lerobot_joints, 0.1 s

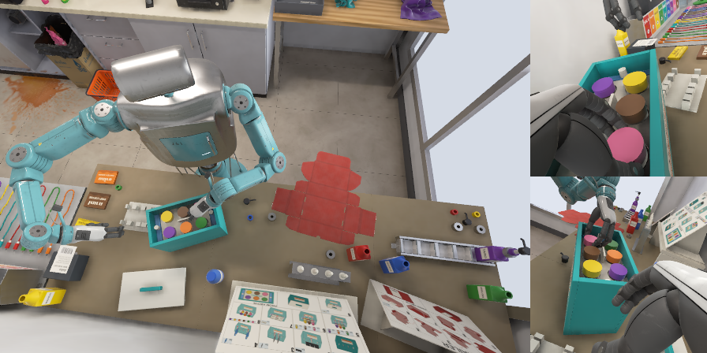R joints 87 71 -83 89 130 -78 -47, 421 -321 263, -33 17 -93, 39 92 3, 50, tips 15 14 124, 21 79 125, 4 79 125. L joints 40 22 -43 118 58 -80 17, 376 -7 195, -28 -25 -93, -61 79 -3, 41, tips 15 -18 124, 22 -74 125, 4 -73 125. Torso joints 325. Base. Camera 690 238 1205, -38 5 -93, 16 99 -1
{"right_j1.pos": 86.7, "right_j2.pos": 70.9, "right_j3.pos": -82.9, "right_j4.pos": 89.3, "right_j5.pos": 129.9, "right_j6.pos": -77.7, "right_j7.pos": -47.5, "right_grip.pos": 52, "right_thumb_x.pos": 15.2, "right_thumb_y.pos": 14.0, "right_thumb_z.pos": 124.3, "right_index_x.pos": 20.8, "right_index_y.pos": 78.9, "right_index_z.pos": 125.2, "right_middle_x.pos": 4.3, "right_middle_y.pos": 78.7, "right_middle_z.pos": 124.8, "left_j1.pos": 40.2, "left_j2.pos": 22.3, "left_j3.pos": -43.2, "left_j4.pos": 117.8, "left_j5.pos": 58.4, "left_j6.pos": -79.6, "left_j7.pos": 17.0, "left_grip.pos": 42, "left_thumb_x.pos": 15.0, "left_thumb_y.pos": -17.7, "left_thumb_z.pos": 124.3, "left_index_x.pos": 21.6, "left_index_y.pos": -73.8, "left_index_z.pos": 125.3, "left_middle_x.pos": 3.9, "left_middle_y.pos": -72.6, "left_middle_z.pos": 125.2, "t1.pos": 325.4, "forward.pos": 0.0, "left.pos": 0.0, "turn_left.pos": 0.0}

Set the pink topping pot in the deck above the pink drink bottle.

{"right_j1.pos": 86.7, "right_j2.pos": 70.9, "right_j3.pos": -82.9, "right_j4.pos": 89.3, "right_j5.pos": 129.9, "right_j6.pos": -77.7, "right_j7.pos": -47.5, "right_grip.pos": 52, "right_thumb_x.pos": 15.3, "right_thumb_y.pos": 13.9, "right_thumb_z.pos": 124.3, "right_index_x.pos": 20.8, "right_index_y.pos": 79.1, "right_index_z.pos": 125.2, "right_middle_x.pos": 4.3, "right_middle_y.pos": 78.2, "right_middle_z.pos": 124.9, "left_j1.pos": 39.9, "left_j2.pos": 22.3, "left_j3.pos": -43.3, "left_j4.pos": 117.6, "left_j5.pos": 58.1, "left_j6.pos": -79.3, "left_j7.pos": 16.7, "left_grip.pos": 41, "left_thumb_x.pos": 15.1, "left_thumb_y.pos": -16.8, "left_thumb_z.pos": 124.2, "left_index_x.pos": 20.6, "left_index_y.pos": -73.7, "left_index_z.pos": 125.2, "left_middle_x.pos": 3.9, "left_middle_y.pos": -72.5, "left_middle_z.pos": 126.1, "t1.pos": 325.3, "forward.pos": -0.2, "left.pos": -0.2, "turn_left.pos": 0.0}
